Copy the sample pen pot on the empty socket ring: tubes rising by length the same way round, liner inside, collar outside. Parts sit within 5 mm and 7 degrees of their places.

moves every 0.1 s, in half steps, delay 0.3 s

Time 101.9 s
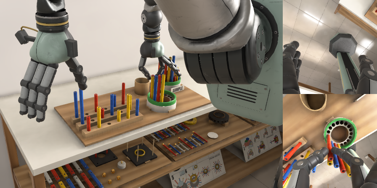C527 R519619523508600501599492506004t500488644i523603628m500510646r477602629e574511544 L459574393501600500552499586126t500576645i523426647m500426647r477426647e484473325

R502456499i500501499
R504456498
R504464498
R502476499
R499488498
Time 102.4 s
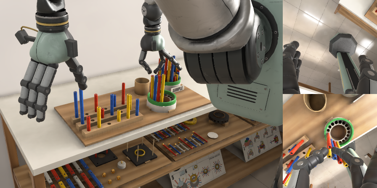C527 R519611524508600501600492506004t500488645i523601630m500510646r477602629e576508544 L459574393501600500552499586126t500576645i523426647m500426647r477426647e484473325

hold
hold
hold
R505498496500492500500t500496500m500504500
R506500493500484500500t500493500m500507500
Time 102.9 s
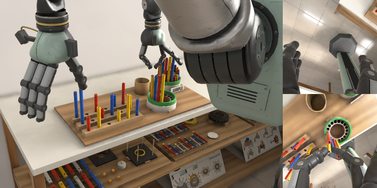C527 R519607523508600501599492506004t500488645i523601630m500510646r477602629e577506543 L459574393501600500552499586126t500576645i523426647m500426647r477426647e484473325

R506502489500478500500t500490500m500510500
R507502486500474500500t500488500m500512500
R507504486501470502500t500489500m500511500
R507506486501468502500e495496498
R508508484500468500500e492494497
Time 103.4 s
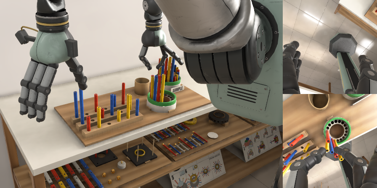C527 R520608521508600502597492522022t500479645i523601630m500519646r477602629e577506543 L459574393501600500552499586126t500576645i523426647m500426647r477426647e484473325

R507510486500470500500e490498497
R508514488500474500500
R506514489500478500500
R505516491500484500500
R504516494500488500500
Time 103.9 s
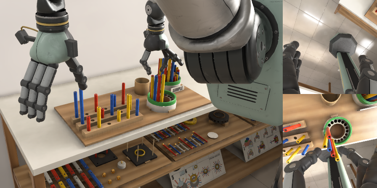C527 R522611518507600504587492548037t500472645i523601630m500527646r477602629e576505543 L459574393500600500552499586126t500576645i523426647m500426647r477426647e484473326

R503516497
R502514499
R502510499
R502506499
R503504501
